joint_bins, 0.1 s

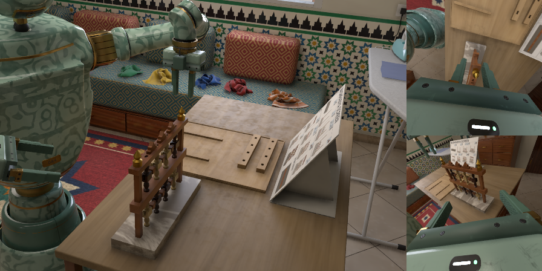R joints 88 76 -81 131 -69 27 -42, 461 -157 264, 36 88 -33, 93 -38 0, 110. L joints 117 68 -80 120 -122 135 120, 409 287 303, 1 -1 -100, 91 42 1, 35. Torso joints 280. Base. Camera 1219 -506 752, -60 66 -46, 72 69 6

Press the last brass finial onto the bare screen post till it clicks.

128 128 128 128 128 128 128 255 134 139 126 132 126 134 118 82 128 128 128 128
